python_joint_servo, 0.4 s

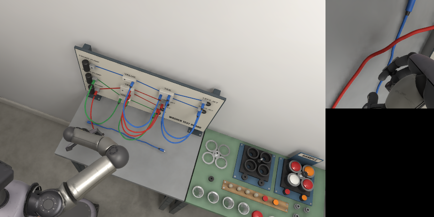R joints 102 48 53 121 -127 -92 49, 413 -236 61, -26 -75 -60, 89 6 -46, 13, tips 14 21 90, 15 57 91, 6 36 63, -8 33 56. Torso joints 844. Base. Camera -23 -455 1443, 45 -3 -89, 15 -98 11
arm.servo_j([1.776, 0.839, 0.926, 2.116, -2.215, -1.607, 0.859])
arm.gripper.move(0.013)
arm.move_thumb(0.014, 0.021, 0.090)
arm.move_index(0.015, 0.057, 0.091)
arm.move_middle(0.006, 0.036, 0.063)
arm.move_ring(-0.008, 0.033, 0.056)
torso.move(0.844)
base.move(0.000, 0.000, 0.000)

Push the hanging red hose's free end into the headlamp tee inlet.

arm.servo_j([1.806, 1.200, 0.865, 2.260, -2.395, -1.594, 1.258])
arm.move_index(0.015, 0.058, 0.091)
arm.move_ring(-0.008, 0.034, 0.055)
